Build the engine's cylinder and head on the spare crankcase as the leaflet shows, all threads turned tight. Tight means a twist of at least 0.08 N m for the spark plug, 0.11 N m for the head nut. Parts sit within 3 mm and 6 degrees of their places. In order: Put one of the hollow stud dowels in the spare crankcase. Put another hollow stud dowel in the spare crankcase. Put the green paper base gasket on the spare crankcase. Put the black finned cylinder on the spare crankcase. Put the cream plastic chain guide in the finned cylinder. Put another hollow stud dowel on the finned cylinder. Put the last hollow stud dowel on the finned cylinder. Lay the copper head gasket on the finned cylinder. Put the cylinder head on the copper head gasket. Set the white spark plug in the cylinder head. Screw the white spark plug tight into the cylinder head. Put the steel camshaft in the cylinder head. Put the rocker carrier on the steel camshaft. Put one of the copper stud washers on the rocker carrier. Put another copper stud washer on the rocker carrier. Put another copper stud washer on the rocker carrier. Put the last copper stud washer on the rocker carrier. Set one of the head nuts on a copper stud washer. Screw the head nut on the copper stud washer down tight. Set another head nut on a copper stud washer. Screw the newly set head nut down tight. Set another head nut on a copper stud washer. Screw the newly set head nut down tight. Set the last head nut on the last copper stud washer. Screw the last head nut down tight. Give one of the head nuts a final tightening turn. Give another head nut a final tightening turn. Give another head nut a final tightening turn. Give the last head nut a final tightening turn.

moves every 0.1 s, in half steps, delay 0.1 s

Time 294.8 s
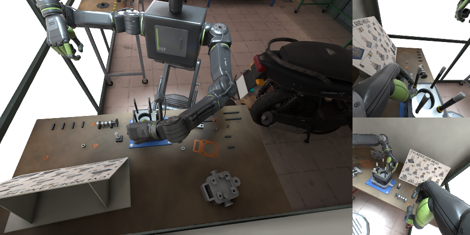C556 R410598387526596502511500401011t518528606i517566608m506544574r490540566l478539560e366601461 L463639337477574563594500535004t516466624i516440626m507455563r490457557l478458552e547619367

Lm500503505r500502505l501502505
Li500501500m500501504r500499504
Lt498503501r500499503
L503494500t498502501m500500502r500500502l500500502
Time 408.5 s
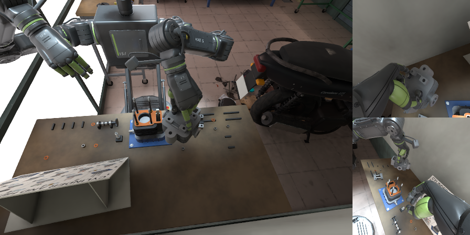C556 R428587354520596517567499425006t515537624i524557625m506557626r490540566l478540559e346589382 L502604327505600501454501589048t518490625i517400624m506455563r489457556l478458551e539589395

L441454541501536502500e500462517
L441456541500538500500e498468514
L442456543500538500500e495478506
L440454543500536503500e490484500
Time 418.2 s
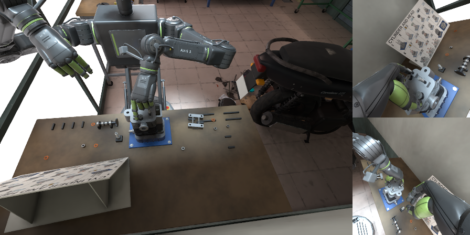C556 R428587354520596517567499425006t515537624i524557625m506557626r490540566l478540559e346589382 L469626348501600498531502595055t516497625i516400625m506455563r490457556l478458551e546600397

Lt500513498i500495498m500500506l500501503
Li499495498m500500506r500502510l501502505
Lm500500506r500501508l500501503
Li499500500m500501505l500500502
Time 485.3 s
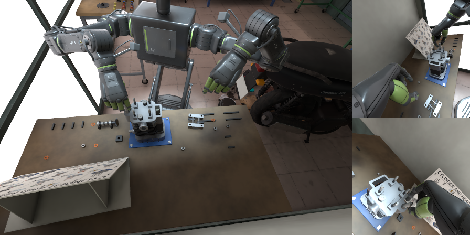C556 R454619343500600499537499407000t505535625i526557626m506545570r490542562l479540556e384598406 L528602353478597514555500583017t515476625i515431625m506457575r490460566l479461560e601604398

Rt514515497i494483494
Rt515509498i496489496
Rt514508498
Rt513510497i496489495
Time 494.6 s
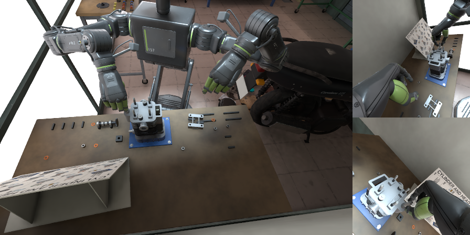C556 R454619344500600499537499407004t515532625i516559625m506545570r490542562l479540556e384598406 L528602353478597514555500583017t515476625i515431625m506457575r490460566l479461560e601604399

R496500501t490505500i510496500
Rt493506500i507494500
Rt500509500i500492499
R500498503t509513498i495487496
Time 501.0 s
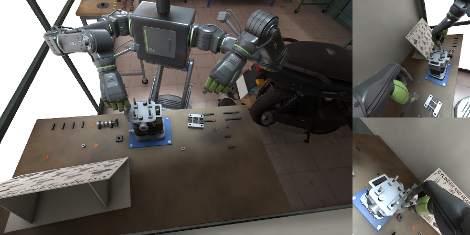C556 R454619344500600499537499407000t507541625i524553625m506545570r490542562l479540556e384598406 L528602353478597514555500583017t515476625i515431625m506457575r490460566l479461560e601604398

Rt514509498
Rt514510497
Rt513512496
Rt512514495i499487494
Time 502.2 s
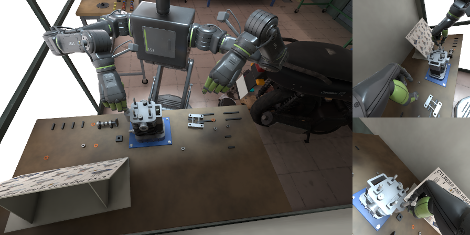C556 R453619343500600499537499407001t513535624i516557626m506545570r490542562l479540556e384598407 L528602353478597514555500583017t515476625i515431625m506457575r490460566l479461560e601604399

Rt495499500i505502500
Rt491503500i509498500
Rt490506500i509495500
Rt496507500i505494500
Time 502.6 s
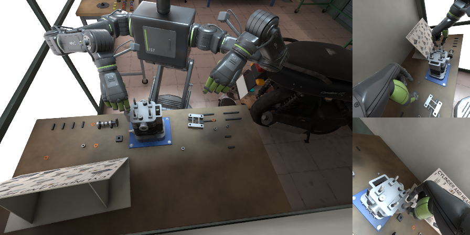C556 R454619344500600499537499407004t508533625i523559625m506545570r490542562l479540556e384598406 L528602353478597514555500583017t515476625i515431625m506457575r490460566l479461560e601604399

Rt504511499i498490498
Rt512515497i494485495
Rt513515496i494484494
Rt514508498i496489496
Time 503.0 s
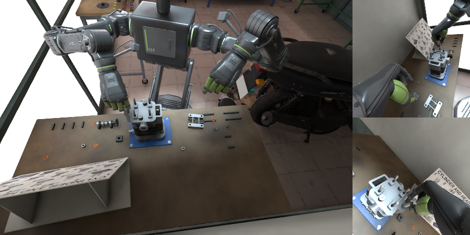C556 R454619344500600499537499407000t507541625i523553625m506545570r490542562l479540556e384598406 L528602353478597514555500583017t515476625i515431625m506457575r490460566l479461560e601604398

Rt514509498i498490496
Rt514511497
Rt512513495i499488494
Rt511514495i499486494
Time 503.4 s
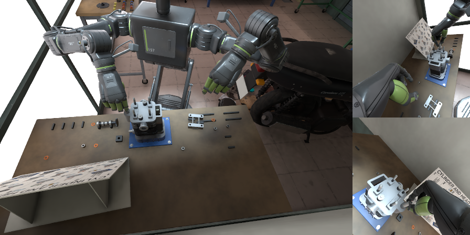C556 R453619343500600498537498407000t511540625i520554626m506545570r490542562l479540556e384598406 L528602353479597514555500583017t515476625i515431625m506457575r490460566l479461560e601604398

Rt511515494i500485493
Rt509515494i501485494
hold
Ri501484494
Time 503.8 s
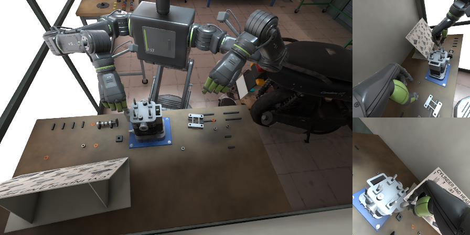C556 R452620343500600498536499407000t513541624i517553625m506545570r490542562l479540556e384598407 L528602353479597514555500583017t515476625i515431625m506457575r490460566l479461560e601604399

Rt503493501i499505501
Rt503490501i499508501
Rt502491501
Rt498496500i503504500
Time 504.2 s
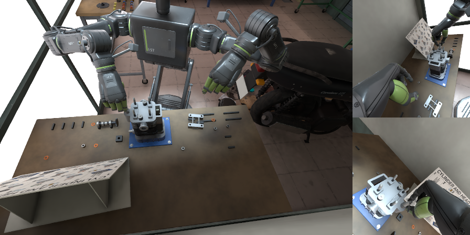C556 R453619344500600499537499407002t514534625i516557626m506545570r490542562l479540556e384598407 L528602353478597514555500583017t515476625i515431625m506457575r490460566l479461560e601604399

Rt493501500i508500500
Rt490505500i510496500
Rt493506500i507495500
Rt500509499i501492498
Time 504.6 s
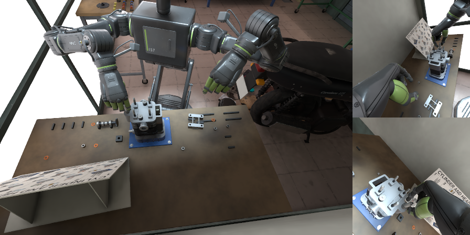C556 R454619344500600499537499407002t506534625i525557626m506545570r490542562l479540556e384598406 L528602353478597514555500583017t515476625i515431625m506457575r490460566l479461560e601604399

Rt509513498i495487496
Rt514516497i494484494
Rt515509498i496489496
Rt514509498
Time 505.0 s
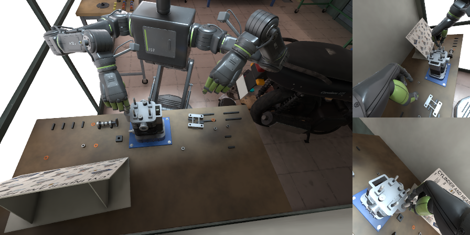C556 R454619344500600498537498407000t508541625i523553626m506545570r490542562l479540556e384598406 L528602353478597514555500583017t515476625i515431625m506457575r490460566l479461560e601604398

Rt514510497i497489495
Rt513513496i497487494
Rt512515494i497486493
Rt512516494i498484493
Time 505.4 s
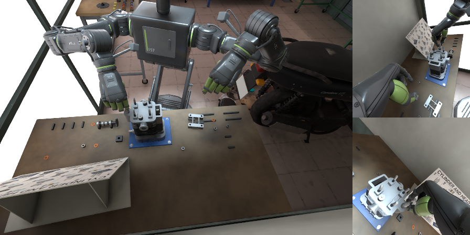C556 R453619343500600498537498407000t510538625i521554626m506545570r490542562l479540556e384598406 L528602353478597514555500583017t515476625i515431625m506457575r490460566l479461560e601604398

Rt511517493
Rt510518493
hold
Rt503498500i500503500
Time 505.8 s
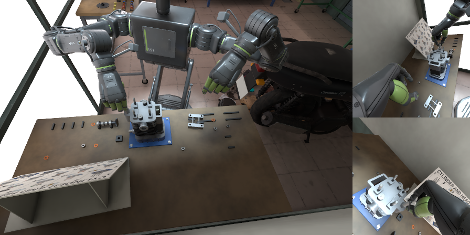C556 R453619343500600499537499407000t513538625i516554625m506545570r490542562l479540556e384598407 L528602353479597514555500583017t515476625i515431625m506457575r490460566l479461560e601604398

Rt502494500i499506500
Rt503494500i499506500
R502498503t500496500i502504500
Rt494500500i506501500
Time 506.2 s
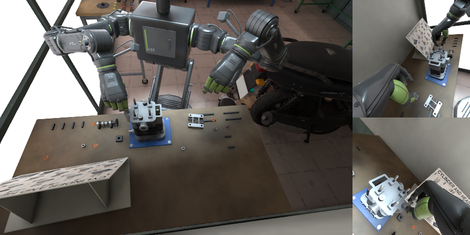C556 R454619344500600499537499407005t515532625i516559625m507545570r490542562l479540556e384598406 L528602353478597514555500583017t515476625i515431625m506457575r490460566l479461560e601604399

Rt490504500i509497500
Rt491506500i509495500
Rt497508500i503493500
Rt506511499i497489498
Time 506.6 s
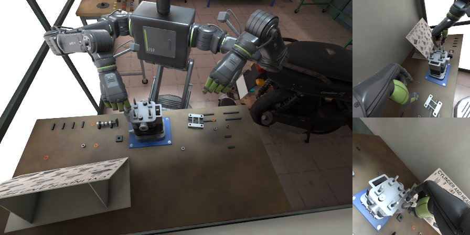C556 R454619343500600499537499407000t505536625i526556625m506545570r490542562l479540556e384598406 L528602353478597514555500583017t515476625i515431625m506457575r490460566l479461560e601604398

Rt513515497i494484495
Rt515510498i495488496
Ri496489496
Ri497489495
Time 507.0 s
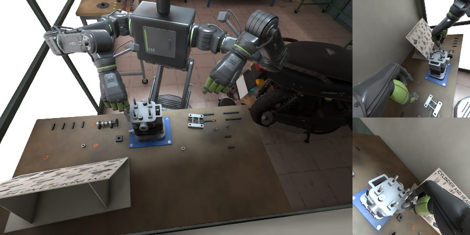C556 R453619343500600498537498407000t509540625i522553626m506545570r490542562l479540556e384598406 L528602353478597514555500583017t515476625i515431625m506457575r490460566l479461560e601604398

Rt513512496
Rt512514495i498487494
Rt512515494i499485493
Rt511515494i499484493
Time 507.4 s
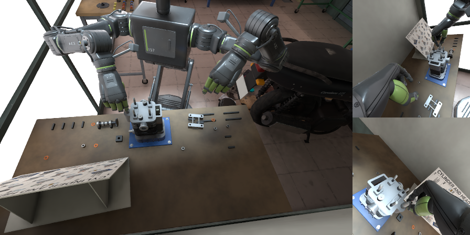C556 R453619343500600498537498407000t511540625i519554626m506545570r490542562l479540556e384598406 L528602353478597514555500583017t515476625i515431625m506457575r490460566l479461560e601604399

Rt510515494
Rt509515494
Rt503495501i500504501
Rt503492501i499506501
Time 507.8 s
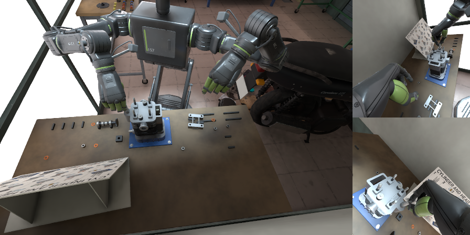C556 R452620343500600498536499407000t513542624i517552625m506545570r490542562l479540556e384598407 L527602353479597514555500583017t515476625i515431625m506457575r490460566l479461560e601604399

Rt503490501i499508501
Rt502493501i501506500
Rt497499500i505502500
Rt491503500i508498500
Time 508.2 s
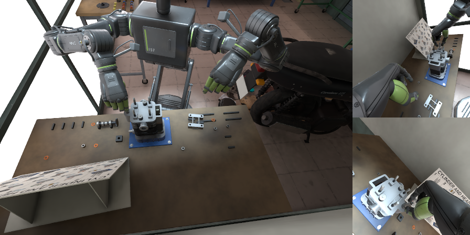C556 R454619344500600498537499407006t515532625i517560626m506545570r490542562l479540556e384598406 L528602354478597514555500583017t515476625i515431625m506457575r490460566l479461560e601604399

Rt490506500i509495500
Rt494507500i505494500
Rt503510499i500491498
Rt511514497i495486495
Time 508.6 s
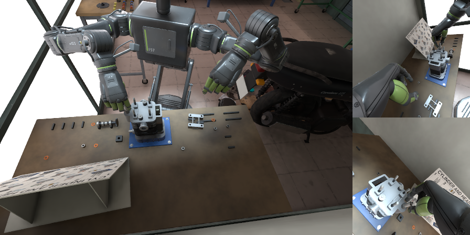C556 R454619343500600499537499407000t505537625i526555626m506545570r490542562l479540556e384598406 L528602353478597514555500583017t515476625i515431625m506457575r490460566l479461560e601604398

Rt514515496i494484493
Rt514508498i495489496
Rt514508498i497489496
Rt514510497i499489496
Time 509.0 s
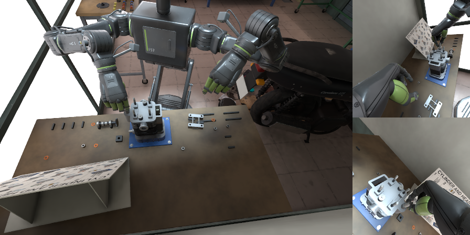C556 R453619343500600498537498407000t509540625i521553626m506545570r490542562l479540556e384598406 L528602353478597514555500583017t515476625i515431625m506457575r490460566l479461560e601604398

Rt512513496i498487495
Rt511514494i498486493
Rt510515494i499485493
hold
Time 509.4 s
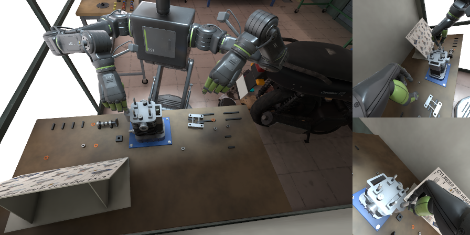C556 R452620343500600498536499407000t512541624i517553625m506545570r490542562l479540556e384598407 L528602353479597514555500583017t515476625i515431625m506457575r490460566l479461560e601604399

Rt509515494
Rt508514494
Rt502493501i499505501
Rt503490501i499508501
hold
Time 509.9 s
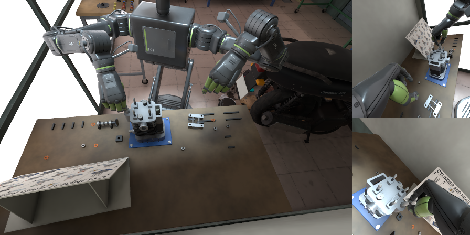C556 R452620343500600498536499407000t512539624i516554625m506545570r490542562l479540556e384598407 L528602353479597514555500583017t515476625i515431625m506457575r490460566l479461560e601604399

Rt500495500i503504500
Rt493501500i507500500
Rt489504500i509497500
Rt491506500i508495500
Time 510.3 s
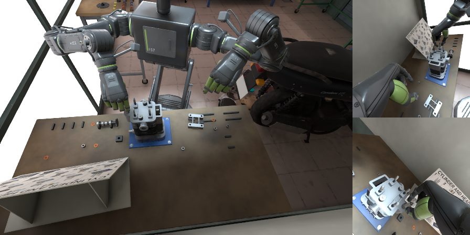C556 R454619344500600498537499407005t510532625i521559626m506545570r490542562l479540556e384598406 L528602353478597514555500583017t515476625i515431625m506457575r490460566l479461560e601604399

Rt499508500i502493499
Rt508512499i496488497
Rt514516497i494484494
Rt515509498i495489496
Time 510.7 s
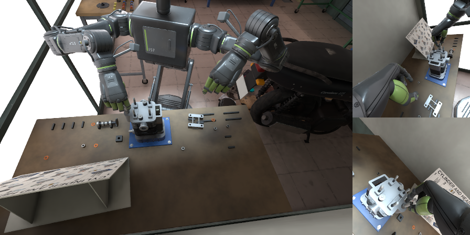C556 R454619343500600499537499407000t507541625i524552625m506545570r490542562l479540556e384598406 L528602353478597514555500583017t515476625i515431625m506457575r490460566l479461560e601604398

Rt514509498
Rt514510497
Rt512512496
Rt512514495i499486494
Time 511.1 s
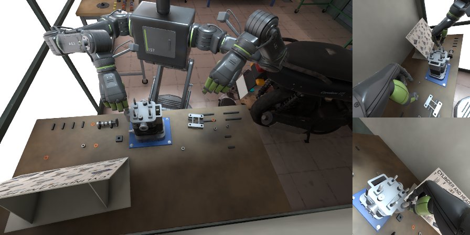C556 R453619343500600498537498407000t511539625i520554626m506545570r490542562l479540556e384598406 L528602353478597514555500583017t515476625i515431625m506457575r490460566l479461560e601604398

Rt511515494i499485493
Rt510514494i500484493
Rt509514494
hold
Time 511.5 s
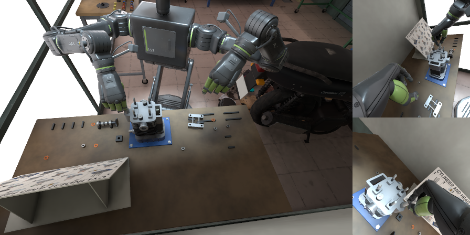C556 R452620343500600498536498407000t514545623i519552625m506545570r490542562l479540556e384598407 L528602353479597514555500583017t515476625i515431625m506457575r490460566l479461560e601604399

Rt501490502i496504500
Rt502487502i495506500
Rt502486502i496508500
Rt501491501i500505500
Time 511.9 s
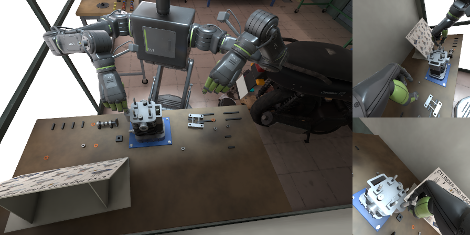C556 R453620343500600498537499407000t512537624i517557625m506545570r490542562l479540556e384598407 L528602353478597514555500583017t515476625i515431625m506457575r490460566l479461560e601604399

Rt496499500i505502500
Rt490503500i508498500
Rt490506500i509495500
Rt496507500i505494500
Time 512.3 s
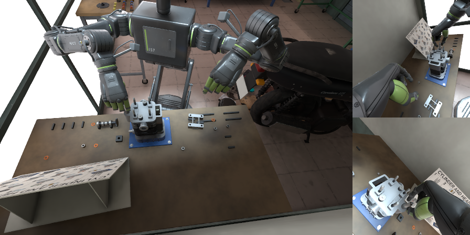C556 R454619344500600499537499407004t508533625i523559625m506545570r490542562l479540556e384598406 L528602353478597514555500583017t515476625i515431625m506457575r490460566l479461560e601604399

Rt505510499i499490498
Rt512514498i494485495
Rt513515497i494484494
Rt514509498i495489496
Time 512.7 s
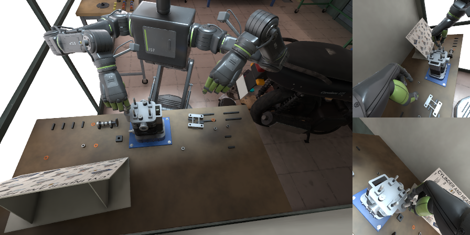C556 R454619344500600499537499407000t508541624i524552625m506545570r490542562l479540556e384598406 L528602353478597514555500583017t515476625i515431625m506457575r490460566l479461560e601604398

Rt514509498
Rt514511497
Rt513513495i499487494
Rt512515494
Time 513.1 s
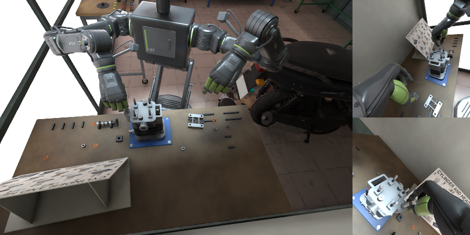C556 R453619343500600498537498407000t510539625i520554626m506545570r490542562l479540556e384598406 L528602353478597514555500583017t515476625i515431625m506457575r490460566l479461560e601604398

Rt511516494i500485493
Rt510516494i500484493
hold
Rt509516494
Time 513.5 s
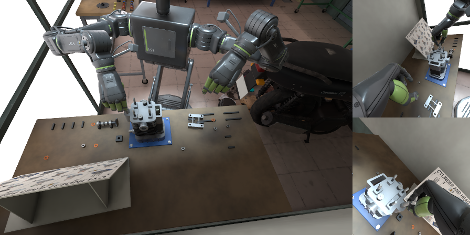C556 R452620343500600498536499407000t512540624i517553625m506545570r490542562l479540556e384598407 L528602353479597514555500583017t515476625i515431625m506457575r490460566l479461560e601604399

Rt504509496i502490496
Rt503498499i500501499
Rt503490501i499508501
hold
Rt503494501
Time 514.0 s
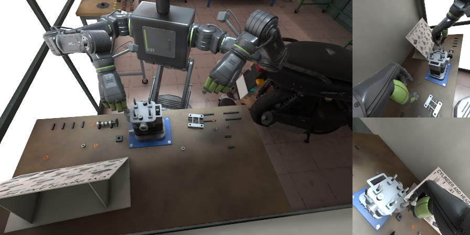C556 R453620343500600499537499407000t512538623i516555625m506545570r490542562l479540556e384598407 L528602353478597514555500583017t515476625i515431625m506457575r490460566l479461560e601604399

hold
Ri501501500
Ri500500499
Ri500501500m500500502r500499501l500500501
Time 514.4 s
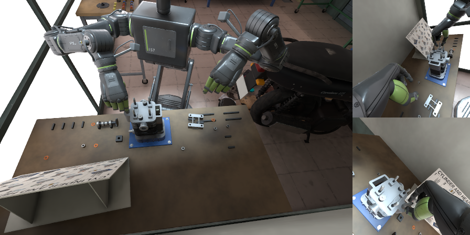C556 R454619344500600498537499407006t515531625i516560626m507545570r490542562l479540556e384598406 L528602353478597514555500583017t515476625i515431625m506457575r490460566l479461560e601604399

Ri499502500r500498504l500500502
Rt500501500m500500502
Rt500506500i500495500m500499503r500499503l500499503
Ri500495500l500499502
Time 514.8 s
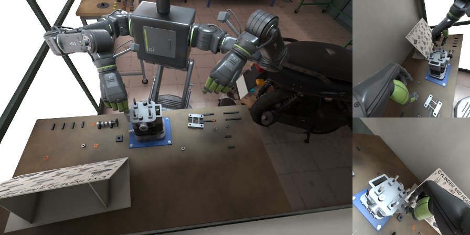C556 R454619344500600499537499407007t515531625i516561625m507545571r490540565l479540558e384598406 L528602353478597514555500583017t515476625i515431625m506457575r490460566l479461560e601604398

Rt500501500i501495500
Ri501494500
Rt500505498i500497499
Rt501513497i501492497m500500499r500501498l500500498
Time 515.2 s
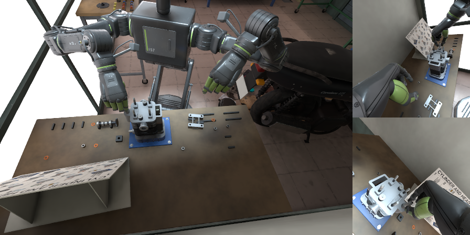C556 R454619344500600499537499407003t515533625i516557626m507544574r490540566l479539560e384598406 L528602353478597514555500583017t515476625i515431625m506457575r490460566l479461560e601604398

Rt501520494i502487494m500500497r500500497
Rt502521493i503484493l501500497
Ri503483493m500500497r500500497
Rm500500497r500500497l501501497
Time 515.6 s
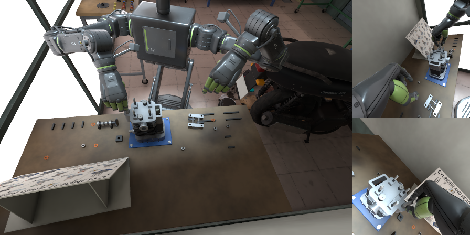C556 R453619344500600499537499407000t515536625i516555625m507544571r490540563l479539557e384598406 L528602353478597514555500583017t515476625i515431625m506457575r490460566l479461560e601604398

R500498503t502514496i502488496m500500497r500500497
Rt501509497i501493497m500500497r500500497l500500498
Rt502511497i502491497m500500497r500500497l500500498
Rt502509497i501492497m500500497l500500498
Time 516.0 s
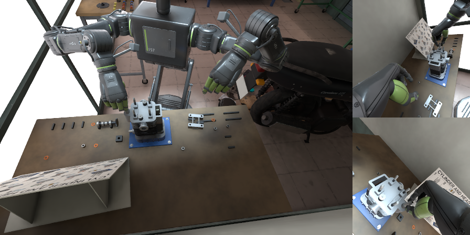C556 R453619344500600498537499407000t514535625i516556626m507544568r491540560l479540554e384598406 L528602353478597514555500583017t515476625i515431625m506457575r490460566l479461560e601604398

Rm500500497r499501498l500501498
Rt502511497i501490497m500500497
Rm500501498l500501499
Rm500501498r500501499l500501499
